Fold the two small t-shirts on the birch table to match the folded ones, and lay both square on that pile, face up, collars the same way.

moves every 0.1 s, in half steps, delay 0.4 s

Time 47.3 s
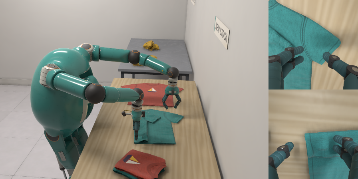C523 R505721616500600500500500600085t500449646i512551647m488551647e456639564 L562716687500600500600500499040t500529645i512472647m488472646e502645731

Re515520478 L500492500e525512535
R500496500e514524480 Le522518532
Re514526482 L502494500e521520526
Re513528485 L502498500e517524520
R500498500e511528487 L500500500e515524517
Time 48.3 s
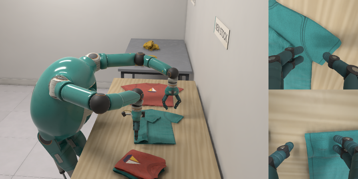C523 R505721616500600500500500600085t500449646i512551647m488551647e462648556 L562716687500600500600500499040t500529645i512472647m488472646e512653743

hold
hold
L498504500
hold
R502502500t500506500i500495500m500496500 L500502500500502500500
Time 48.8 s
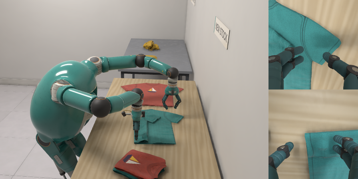C523 R505721616500600500500500600085t500449646i512551647m488551647e463651554 L562716687500600500600500499040t500529645i512472647m488472646e513655745

R508500500t500513500i500488500m500489500 L504504499500510500500t500496499i500504499m500503499
R515500501m500489500 L508506500500518500500t500498500i500503500m500503500
R521500501i500488500m500489500 L508506500500522502500t500495499i500504499m500504499
R525500502i500488500m500488500 L508506500500524502500t500501501i500499501m500499501
R529500501t500508500i500488500m500488500 L510506500500528500500t500496500i500504500m500503500
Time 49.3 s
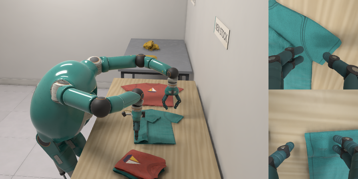C523 R506721616500600500500500600075t500454646i512546647m488547647e464652555 L562717687500600500600500496039t500528645i512473646m488472646e514656744

R533500500t500511500i500495500m500489500 L511506501500528500500t500501501i500500501m500499501
R535500502t500511500i500494500m500494500 L510508500500528500500
R537500501t500506500m500496500 L512508499500530500500i500498500m500499500
R539500501t500503499i500496499m500497499 L512508499500532500500
R542500502500502500500t500501500i500498500m500499500 L510506500500532500500
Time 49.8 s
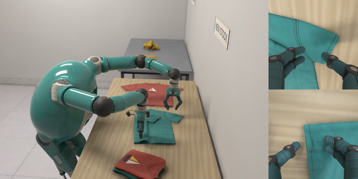C523 R513721616500600500500500600045t500467646i512530647m488529647e467653558 L565718687500600500596500472031t500525645i512476646m488475646e514657742

R544500502 L510506500500532500500
R546500501 L513508501500534500500
R548502501500500500500 L512508499500534500500
R548502503 L512508499500534500500
R548502501 L514506499500534500500
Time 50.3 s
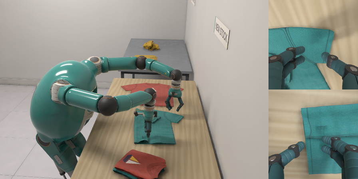C523 R523720616500600500501500600035t500473646i512525647m488525647e470654562 L567720687500600500585500448034t500526645i512475647m488475646e514658740

R548502501 L515508501500534500500
R546504501 L513508501500534500500
R546506501 L513508501500534500500
R544508502 L512506499498532500500
R542508502 L512506499500532500500
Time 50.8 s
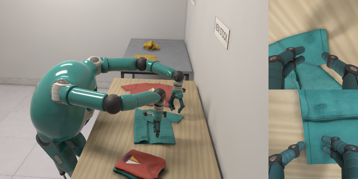C523 R536721616499600500501500600035t500473646i512525647m488526647e476655571 L571722686500600500564500423034t500526645i512474647m488475646e515659737

R540508503 L510506500500532500500
R537510501 L510506500500530500500
R533510502 L512506499500528500500
R531510501 L512506499500528500500
R529508501 L510504500500528500500
